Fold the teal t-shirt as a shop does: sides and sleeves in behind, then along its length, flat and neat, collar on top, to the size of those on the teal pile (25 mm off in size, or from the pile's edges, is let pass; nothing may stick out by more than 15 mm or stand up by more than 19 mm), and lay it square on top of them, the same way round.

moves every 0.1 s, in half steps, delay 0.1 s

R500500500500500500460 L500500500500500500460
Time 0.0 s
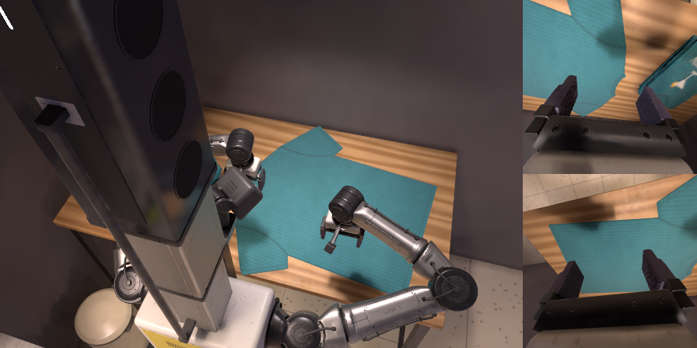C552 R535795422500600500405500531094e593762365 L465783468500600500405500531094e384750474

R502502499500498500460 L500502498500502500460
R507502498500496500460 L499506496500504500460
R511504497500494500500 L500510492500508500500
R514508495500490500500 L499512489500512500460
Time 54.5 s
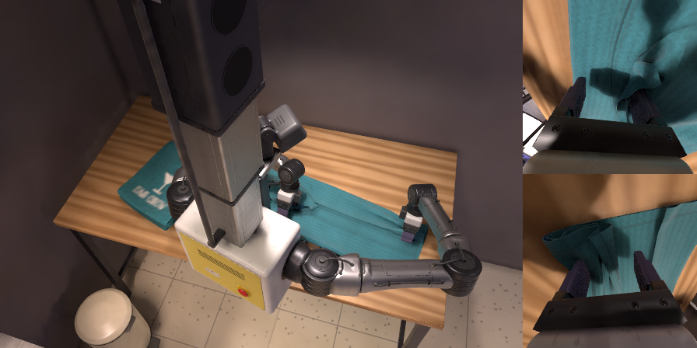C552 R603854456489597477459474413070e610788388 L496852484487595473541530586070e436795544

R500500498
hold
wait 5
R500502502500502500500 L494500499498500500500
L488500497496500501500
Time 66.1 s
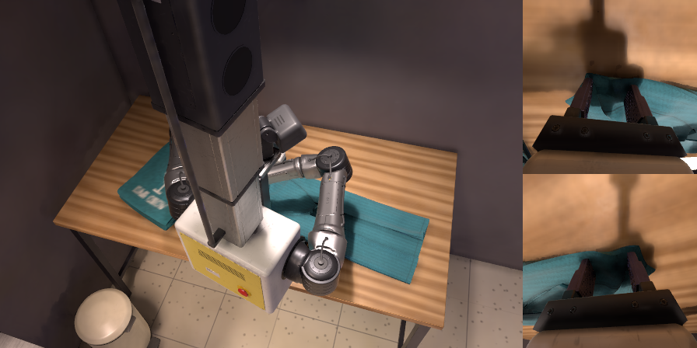C552 R461857490502600498411502546052e536783481 L486858538503600499589497454049e405794545

L498506500500500502497
R502506499499500498497
L499506498500500502497
R501506496500500498497 L498508500
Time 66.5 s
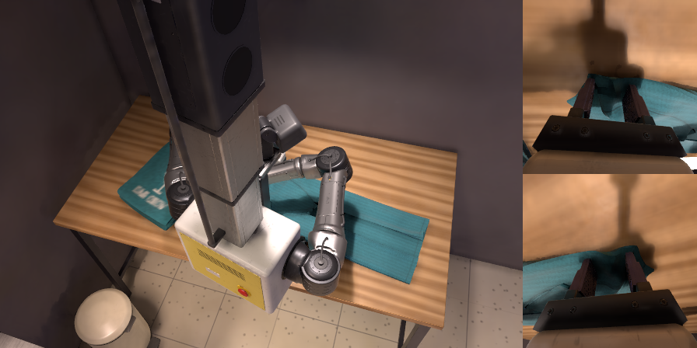C552 R461857490502600498411502546047e536783481 L486858538503600499589497454044e405794545

L498508500500500500497
R501506496500500498497 L499506498
L499506498500500502497
R502506499499500498497
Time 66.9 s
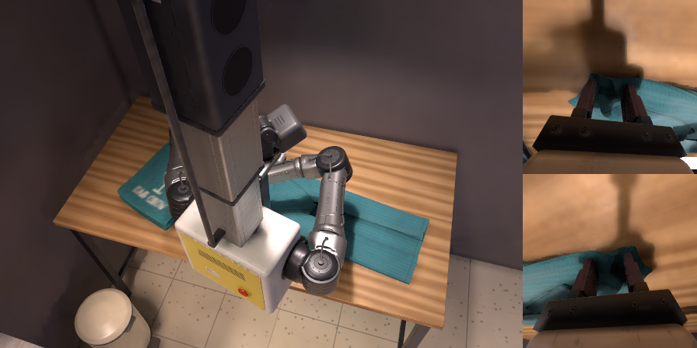C552 R461857490502600499411502546042e536783481 L486858538503600499588496454039e405794545

L498508500500500502497
R501506496499500498497
L498506500500500500497
R502504499500500498497
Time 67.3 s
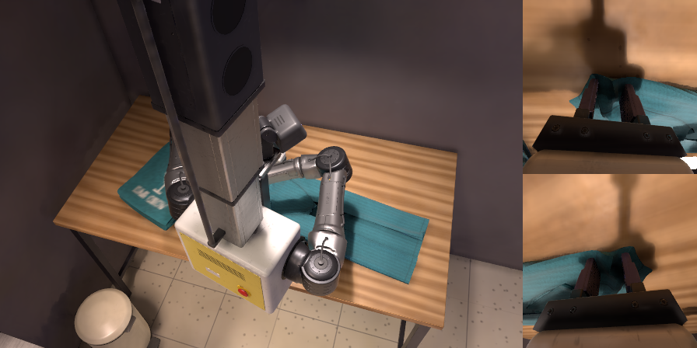C552 R461857490502600498411503546037e536783481 L486858538503600499588497453034e405794545

L497506497500500502497
R502506499500500500497
R500506498 L498506500500500502497
R501506496499500498497
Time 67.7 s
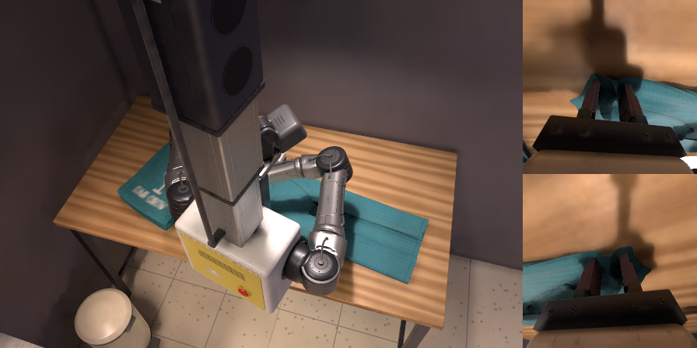C552 R461857490502600499411502546031e536783481 L486858538503600498588496453030e405794545

L498506500500500500497
R500504498500500498497 L498504500
L496504499500500502497
R500506498500500500497
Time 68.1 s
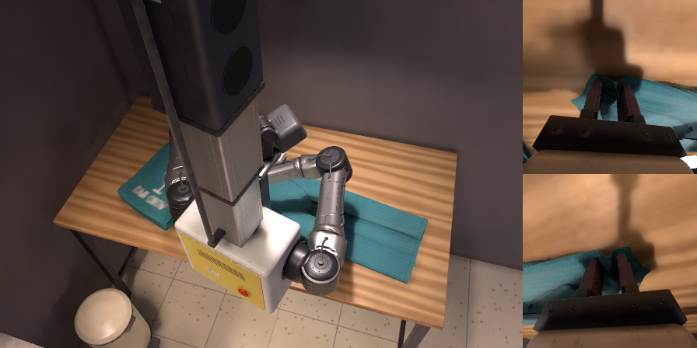C552 R461857490502600499411503546026e536783481 L486857538503600498588496453026e405794545

L498506500500498502497
R500506498500500498497
L499506498500500500497
R501506496498500500497
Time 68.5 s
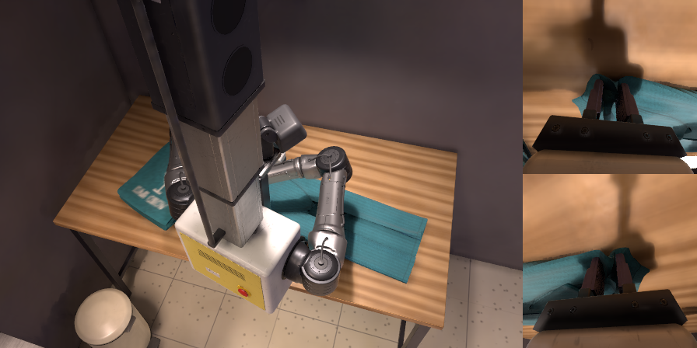C552 R461857490502600499411503546022e536783481 L486857538503600498589496454022e405794545

L498506500500500502497
R502504499500500498497
R500506498 L497506497500500500497
R500506498500500500497
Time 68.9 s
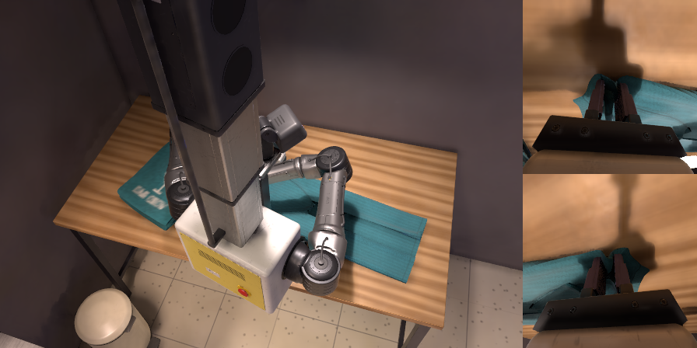C552 R461857490503600499411503546017e536783481 L486857538504600498589496454018e405794545

L498506500500500502497
R501504496500500500497
L498506500501500502497
R500506498500500498497
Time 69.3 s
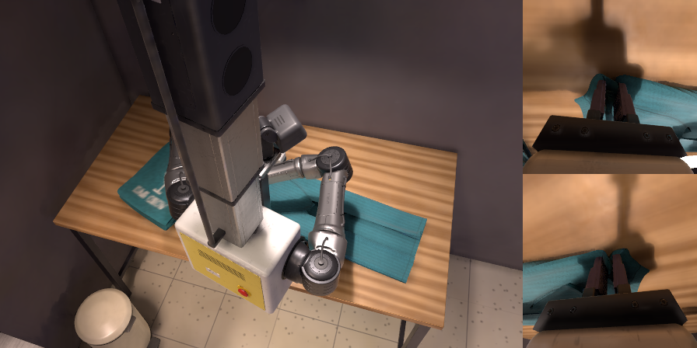C552 R461857490502600499411502546013e536783481 L486857538503600499589497454015e405794545

hold
R499504498498500500497
hold
hold
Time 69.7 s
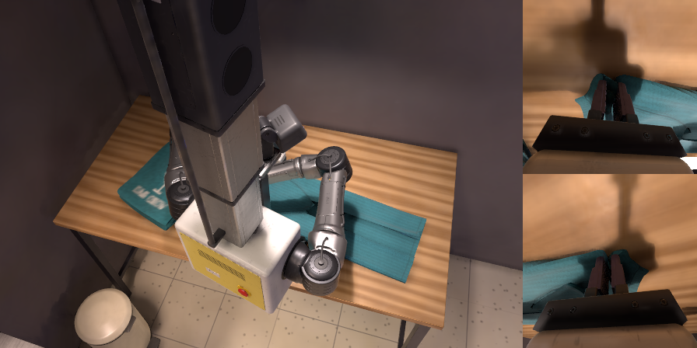C552 R461857490503600498411503546009e536783481 L486857538503600499589497454015e405794545

hold
R500506498
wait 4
R500504498
hold
hold
hold
R499504498500500500497 L499506498500500500493
R499504498500500500497
R499504498500500500497
R500504498500500500497 L496506499500500502496
